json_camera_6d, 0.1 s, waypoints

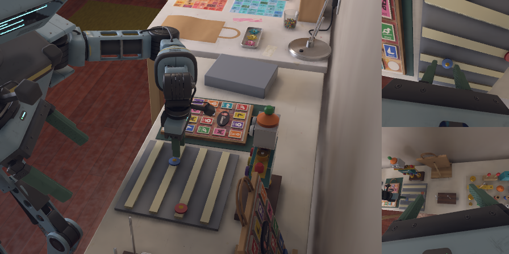R -185 57 735, 66 58 48, -3 66 -75, 110. L -34 57 1347, 0 78 63, -24 61 -76, 40. Base. Camera 951, -1 -78 -62
{"right": {"position": [-0.185, 0.057, 0.735], "rotation": [0.753, -0.477, -0.454, -0.034, 0.660, -0.750], "gripper": 0.110}, "left": {"position": [-0.034, 0.057, 1.347], "rotation": [0.970, 0.150, -0.190, -0.242, 0.609, -0.756], "gripper": 0.040}, "base": [0.000, 0.000, 0.000]}

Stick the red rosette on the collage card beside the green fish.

{"right": {"position": [-0.185, 0.058, 0.735], "rotation": [0.754, -0.473, -0.456, -0.037, 0.662, -0.749], "gripper": 0.110}, "left": {"position": [-0.033, 0.088, 1.308], "rotation": [0.974, 0.142, -0.175, -0.225, 0.612, -0.758], "gripper": 0.043}, "base": [0.000, 0.000, 0.000]}
